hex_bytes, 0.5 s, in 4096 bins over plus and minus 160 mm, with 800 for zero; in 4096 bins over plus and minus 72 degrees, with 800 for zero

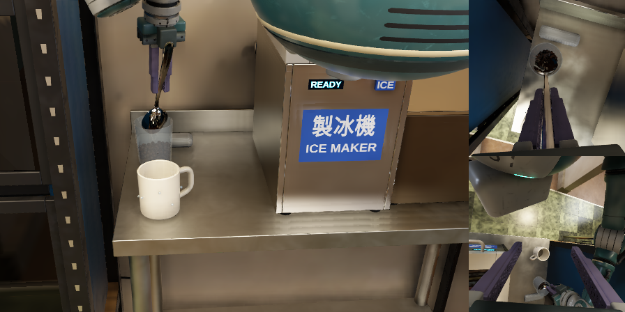R 64 75 810, -36 85 -37, -90 -42 -9, 80. L -137 359 1002, -7 99 15, 90 0 43, 11. Camera 560, 1 45 89, 100 -2 0

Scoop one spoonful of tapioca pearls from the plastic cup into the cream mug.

8008008008008008000007D97F6A0F80380D801FFF
